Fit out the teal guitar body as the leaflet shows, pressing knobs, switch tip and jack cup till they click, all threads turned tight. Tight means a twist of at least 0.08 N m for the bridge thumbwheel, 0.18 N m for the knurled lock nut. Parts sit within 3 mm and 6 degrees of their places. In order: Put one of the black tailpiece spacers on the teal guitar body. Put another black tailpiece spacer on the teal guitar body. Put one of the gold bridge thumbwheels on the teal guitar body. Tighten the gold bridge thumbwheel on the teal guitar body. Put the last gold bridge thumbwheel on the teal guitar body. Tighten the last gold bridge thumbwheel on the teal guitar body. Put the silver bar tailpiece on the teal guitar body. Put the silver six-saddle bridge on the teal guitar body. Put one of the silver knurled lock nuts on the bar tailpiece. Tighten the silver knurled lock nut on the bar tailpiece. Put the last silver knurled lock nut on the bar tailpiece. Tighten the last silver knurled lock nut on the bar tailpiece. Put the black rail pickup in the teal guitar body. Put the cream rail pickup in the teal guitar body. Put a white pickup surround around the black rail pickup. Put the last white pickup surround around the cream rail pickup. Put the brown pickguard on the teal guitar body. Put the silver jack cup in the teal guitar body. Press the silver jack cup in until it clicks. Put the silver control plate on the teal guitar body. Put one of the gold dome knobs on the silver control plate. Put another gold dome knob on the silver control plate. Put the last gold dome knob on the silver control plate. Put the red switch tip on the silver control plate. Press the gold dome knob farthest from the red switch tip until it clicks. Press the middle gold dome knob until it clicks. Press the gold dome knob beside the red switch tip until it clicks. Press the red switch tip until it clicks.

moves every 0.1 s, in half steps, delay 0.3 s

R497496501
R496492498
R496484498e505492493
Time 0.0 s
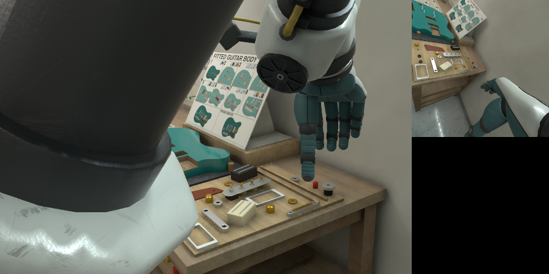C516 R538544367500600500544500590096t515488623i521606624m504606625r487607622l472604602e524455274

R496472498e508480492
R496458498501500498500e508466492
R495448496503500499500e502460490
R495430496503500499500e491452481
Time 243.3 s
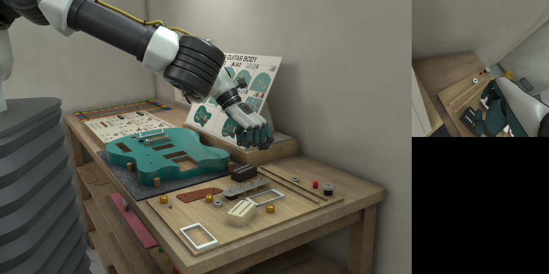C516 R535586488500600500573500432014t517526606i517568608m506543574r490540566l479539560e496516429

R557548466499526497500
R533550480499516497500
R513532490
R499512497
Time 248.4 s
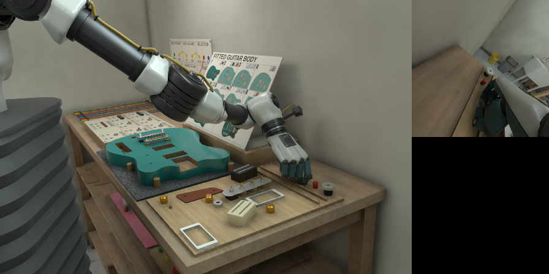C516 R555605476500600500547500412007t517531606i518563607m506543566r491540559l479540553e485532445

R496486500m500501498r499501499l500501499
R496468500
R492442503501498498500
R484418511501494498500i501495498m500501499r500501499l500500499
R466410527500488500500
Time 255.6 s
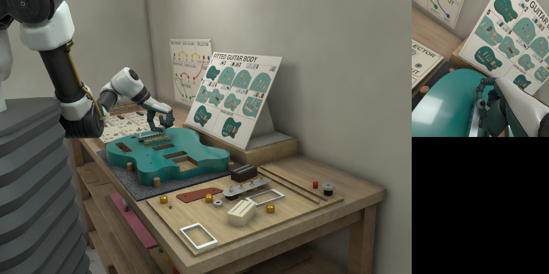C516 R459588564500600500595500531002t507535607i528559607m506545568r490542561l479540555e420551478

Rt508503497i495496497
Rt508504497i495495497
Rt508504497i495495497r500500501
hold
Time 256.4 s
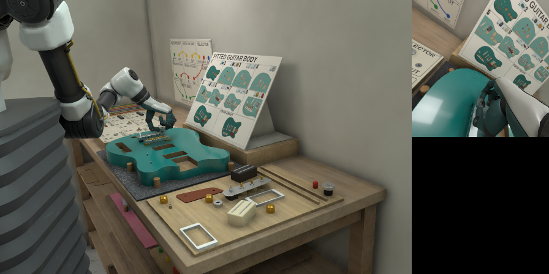C516 R459588564500600500595500531007t517532607i519563608m506545569r490542562l478540556e420552478

Rt493499500i506501500
Rt488501500i511498500
Rt487503500i511496500
Rt492504500i506495500
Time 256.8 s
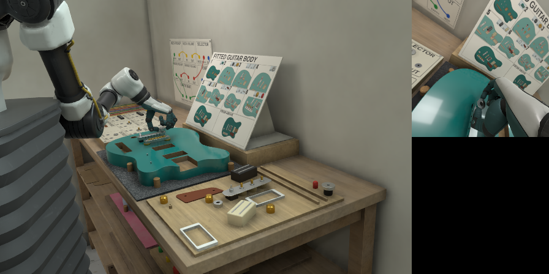C516 R459588564500600500595500531012t519528607i518567607m506545569r490542562l478540556e420551478

Rt499506499i501493499
Rt504508498i496492498
Rt506508498i496492498
Rt505504499i496495498
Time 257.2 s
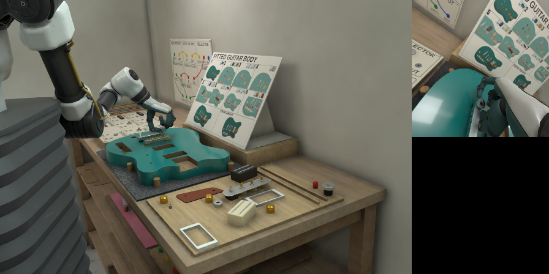C516 R459588564500600500595500531008t505531607i530563607m506545569r490542562l478540556e420551478

Rt506504499i496496498
Rt506503498i495496497
Rt507503498i495496497
Rt508503498i495496497
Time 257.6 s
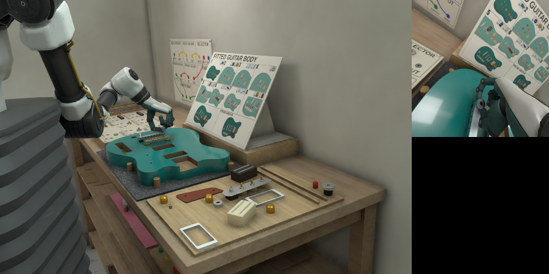C516 R459588564500600500595500531002t507535606i528559607m506545569r490542562l478540556e420551478

Rt508503497i494495497
Rt508504497
Ri497494497
Rt505505497
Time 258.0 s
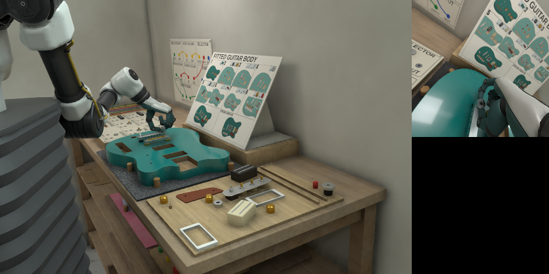C516 R459588564500600500595500531005t511533607i524562608m506545569r490542562l478540556e420551478

Rt503498499i499501499
Rt502497499i499504499
Rt500497500
Rt495498500i504502500
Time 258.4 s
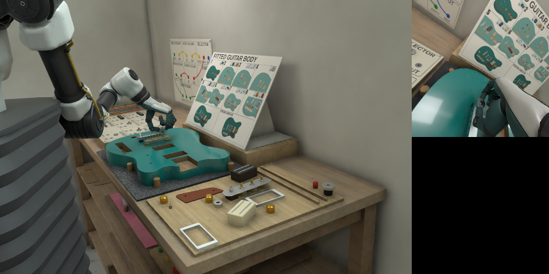C516 R459588564500600500595500531008t517531607i518563608m506545569r490542562l478540556e420552478

Rt489500500i509499500
Rt487502500i512496500
Rt490504500i508495500
Rt497505500i503494500
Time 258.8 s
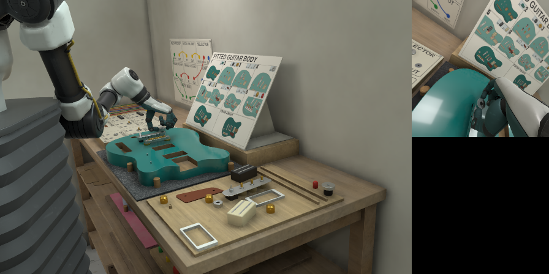C516 R459588564500600500595500531013t516528606i520567607m506545569r490542562l478540556e420551478

Rt503507499i498493499
Rt505508499i495492498
Rt505505499
Rt505504499i496496498
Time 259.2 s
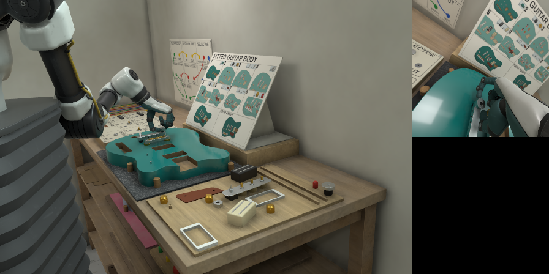C516 R459588564500600500595500531007t505531606i530562607m506545569r490542562l478540556e420551478

Rt506503498i496496497
Rt506503498i495496497
Rt507503498i495496497
Rt508503498i495496497
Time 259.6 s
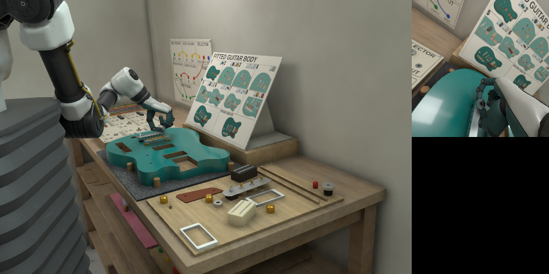C516 R459588564500600500595500531003t508534607i527560608m506545569r490542562l478540556e420551478

Rt508504497i495495496
Rt507504497i496494497
Rt506505497
Rt502498500i498500500
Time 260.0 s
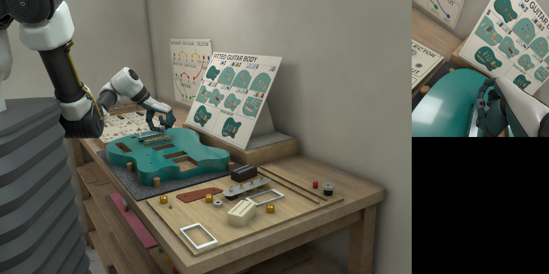C516 R459588564500600500595500531006t512533607i523563608m506545569r490542562l478540556e420551478

Rt502497499i499503499
Rt501497499i499504499
Rt498498499i502503499
Rt492500500i507501500
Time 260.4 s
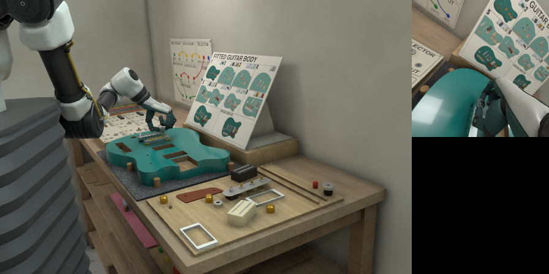C516 R459588564500600500595500531009t518530607i518564608m506545569r490542562l478540556e420552478

Rt487502500i511497500
Rt488503501i511495501
Rt493504500i505494500
Rt500506500i500493499
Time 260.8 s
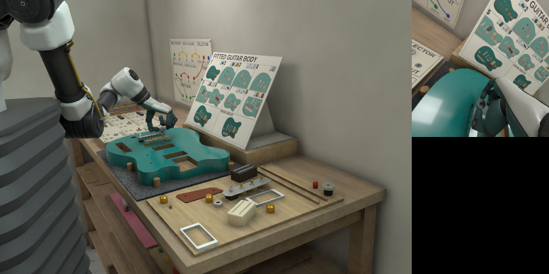C516 R459588564500600500595500531013t516528606i520567607m506545569r490542562l478540556e420551478

Rt505508499i496492498
Rt506506499i496494498
Rt505504499
Rt506504498i496496497
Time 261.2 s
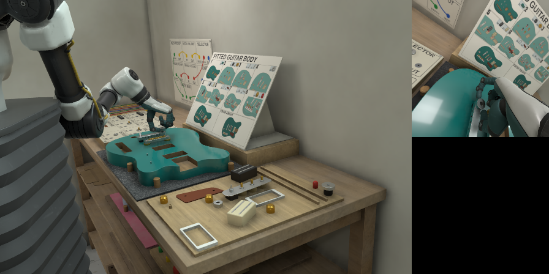C516 R459588564500600500595500531005t505533606i530561607m506545569r490542562l478540556e420551478

Rt506503498i495496497
Rt507503498i494496497
Rt508503497i494496497
Rt508503497i494495497
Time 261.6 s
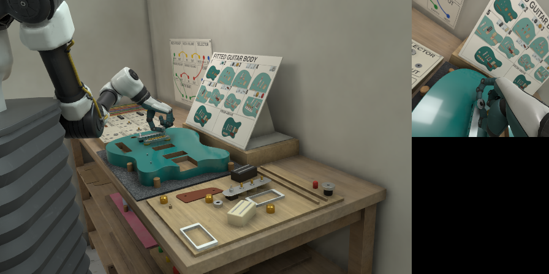C516 R459588564500600500595500531003t508534607i528560607m506545569r490542562l478540556e420551478

Rt507504497
Rt506504497
Rt503498499i498499499
Ri499502499
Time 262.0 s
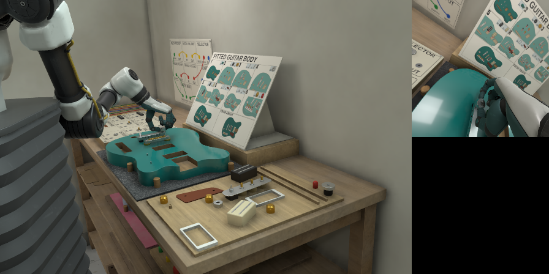C516 R459588564500600500595500531006t514533607i521564608m506545569r490542562l478540556e420552478

Rt502497500i499504500
Rt500498500i501504500
Rt494499500i505502500
R498498499t489501500i510498500
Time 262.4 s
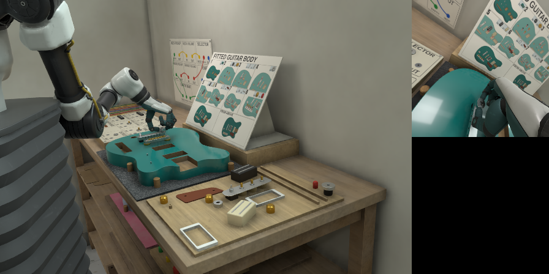C516 R459588564500600500595500531009t518530606i518564607m506545569r490542562l478540556e420552478

Rt487502500i512495500
Rt491504500i507495500
Rt497505499i501494499
Rt503508499i497493498
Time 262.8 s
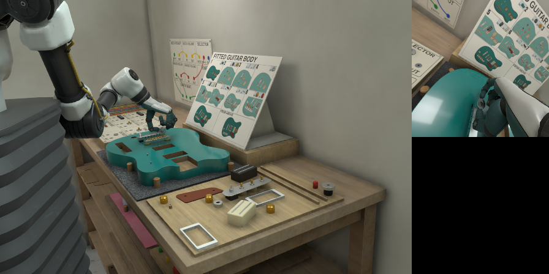C516 R459588564500600500595500531012t513529606i523567607m506545569r490542562l478540556e420551478

Rt505508499i495492498
Rt505505499
Rt505504499i496496498
Rt506503498
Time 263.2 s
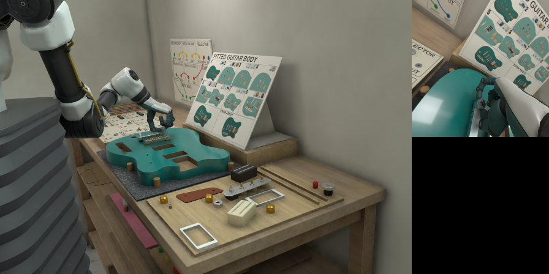C516 R459588564500600500595500531002t506535606i528559606m506545569r490542562l478540556e420551478

R497498497498500499500t507503498i495496497
Rt508503497i495496497
Rt508504497i494496497
R499498497t508504497i495495497
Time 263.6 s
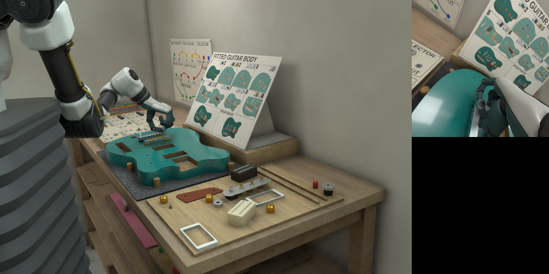C516 R459588564500600501595500531003t508534607i527560608m506545569r490542562l478540556e420551478

Rt507504497
hold
Rt502498499i499500499
Rt502497499i499504499
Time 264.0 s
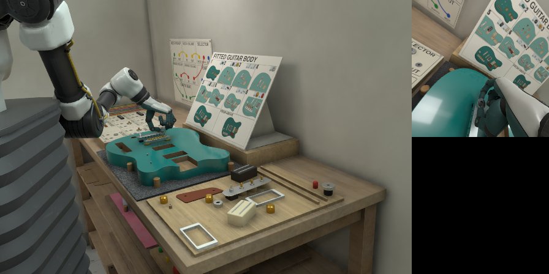C516 R459588564500600500595500531007t515532607i520564608m506545569r490542562l478540556e420551478

Rt501497500
Rt497498500i503503500
Rt490500500i508500500
Rt487502500i512496500
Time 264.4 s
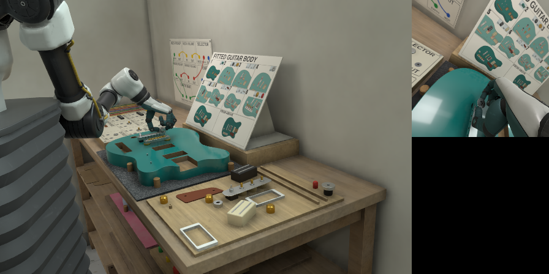C516 R459589564500600500595500531010t518530606i518564607m506545569r490542562l478540556e420551478

Rt488503500i510495500
Rt495505500i504494500
Rt501507499i498493499
Rt505508499i495492498
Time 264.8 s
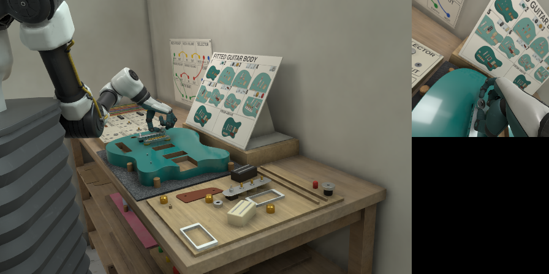C516 R459588564500600500595500531012t510529606i526566607m506545569r490542562l478540556e420551478

Rt506506499
Rt505504499
Rt506503498i496496497
Rt507503498i495496497
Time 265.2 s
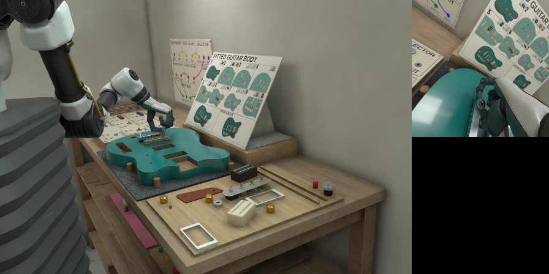C516 R459588564500600500595500531002t506535606i529559607m506545569r490542562l478540556e420551478

Rt507503498i494496497
Rt508503497i494496497
Rt508503497i495495497
Rt508504497i496494497
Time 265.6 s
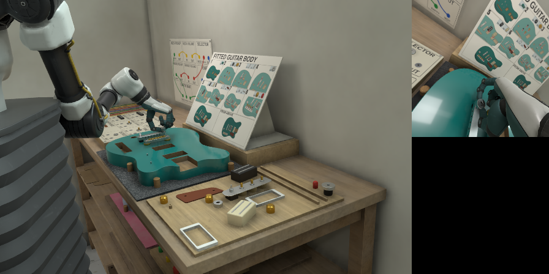C516 R459588564500600500595500531004t508534607i527561608m506545569r490542562l478540556e420551478

hold
Rt503498499i498499499
Rt502498499i499502499
Rt501497500i499504500
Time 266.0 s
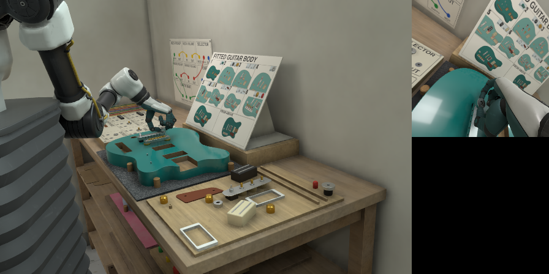C516 R459588564500600500595500531007t516532607i520564608m506545569r490542562l478540556e420551478

Rt498498500i501504500
Rt493499500i506501500
Rt488501500i511498500
Rt487503500i511495500
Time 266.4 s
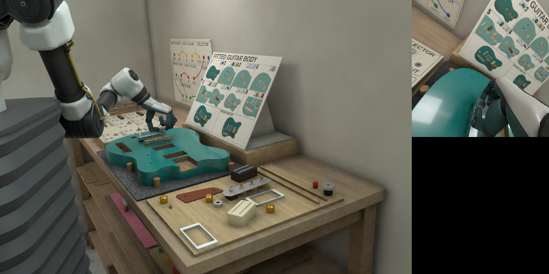C516 R459588564500600500595500531011t519529606i518565607m506545569r490542562l478540556e420551478

Rt492504500i506495500
Rt499506499i501494499
Rt505508499i497492498
Rt506508499i496492498
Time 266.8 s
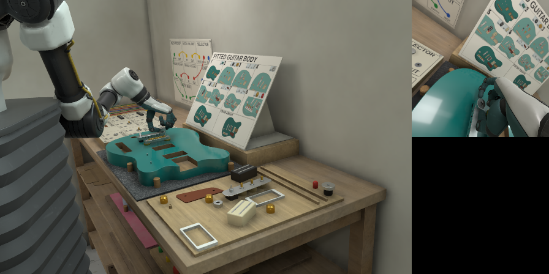C516 R459588564500600500595500531010t507529606i528565607m506545569r490542562l478540556e420551478

Rt505504499i496495498
Rt506503499
Rt506503498i495496497
Rt507503498i494496497
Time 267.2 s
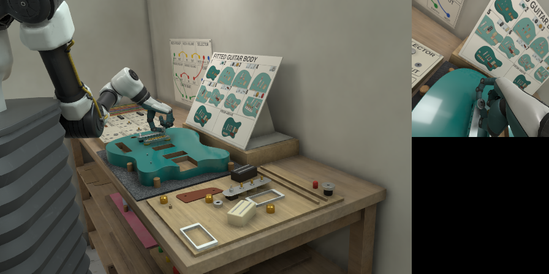C516 R459588564500600500595500531002t506535606i529559607m506545569r490542562l478540556e420551478

Rt508503498i494496497
Rt508503497i494495497
Rt508504497
Ri497494497
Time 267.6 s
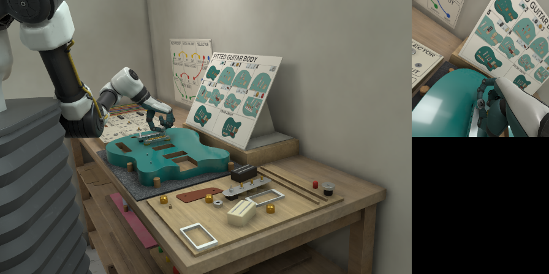C516 R459588564500600500595500531005t510533607i525562608m506545569r490542562l478540556e420551478

Rt505505497
Rt503498499i499501499
Rt502497499i499504499
Rt500497500
